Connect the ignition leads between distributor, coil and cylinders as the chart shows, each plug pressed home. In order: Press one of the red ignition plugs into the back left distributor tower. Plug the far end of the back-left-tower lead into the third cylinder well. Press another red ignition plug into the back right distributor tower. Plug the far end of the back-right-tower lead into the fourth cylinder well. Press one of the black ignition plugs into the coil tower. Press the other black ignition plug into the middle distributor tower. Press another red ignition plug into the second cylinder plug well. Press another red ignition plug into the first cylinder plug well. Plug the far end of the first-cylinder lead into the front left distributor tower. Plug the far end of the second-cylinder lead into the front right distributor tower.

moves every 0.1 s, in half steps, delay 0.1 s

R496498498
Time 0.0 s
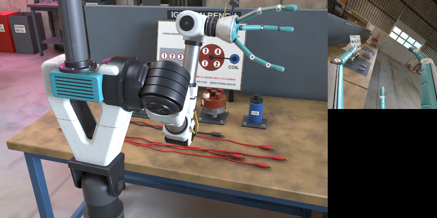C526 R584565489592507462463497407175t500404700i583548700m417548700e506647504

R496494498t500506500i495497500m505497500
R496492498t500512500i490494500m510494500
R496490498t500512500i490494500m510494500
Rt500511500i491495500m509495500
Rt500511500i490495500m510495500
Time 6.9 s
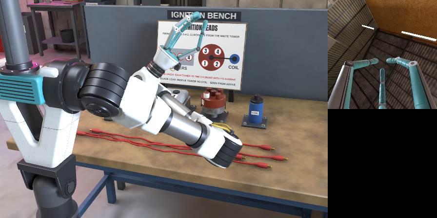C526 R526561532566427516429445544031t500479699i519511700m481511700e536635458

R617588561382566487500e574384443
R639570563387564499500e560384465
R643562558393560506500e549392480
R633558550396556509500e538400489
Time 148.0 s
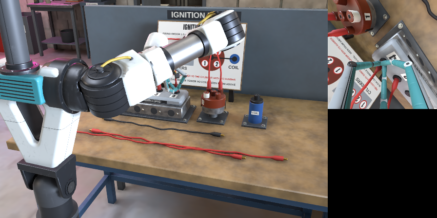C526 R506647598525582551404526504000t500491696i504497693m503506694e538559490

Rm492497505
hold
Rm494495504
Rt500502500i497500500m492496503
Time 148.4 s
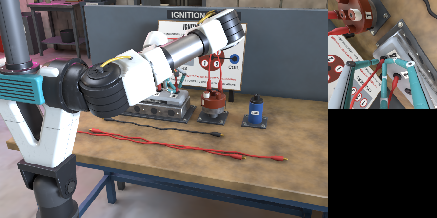C526 R505646599524582551404527503015t500482699i514507699m504506696e538558490

Rt500513496i483491494m504490497
Rt500523491i471484486m516483489
Rt500525490i467482483m521482486
Rt500515494i476490489m510488493
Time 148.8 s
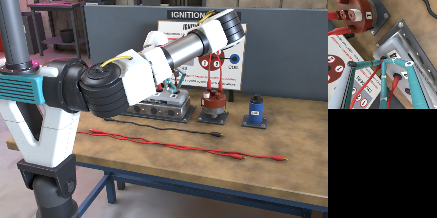C526 R506646598525582551404527504006t500491696i513501698m506500694e538558490

Rt500497501i494502498m490503502
Rt500486504i507510502m476510506
Rt500484504i511513503m475510506
Rt500486504i508511503m475508507
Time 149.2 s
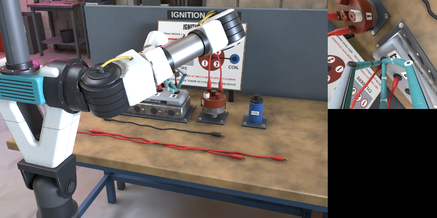C526 R506646598524582552404527504011t500484698i514502698m501506694e538558490

Rt500496501i502506501m478505505
Rt500501500m494501501
Rm501499499
R497494497m504498499
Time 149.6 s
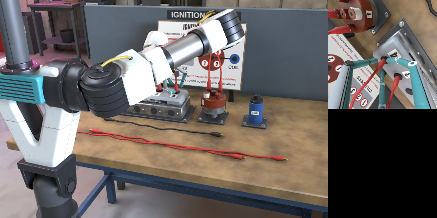C526 R506646599525582552404527504033t500478700i518510699m477512700e538558490

R496492495
R495488494
R492486491m501500500
R494486492
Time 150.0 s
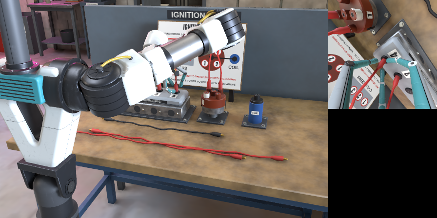C526 R506645599525582552404527504030t500478700i518510699m481511699e538558490

R494488492
hold
hold
hold
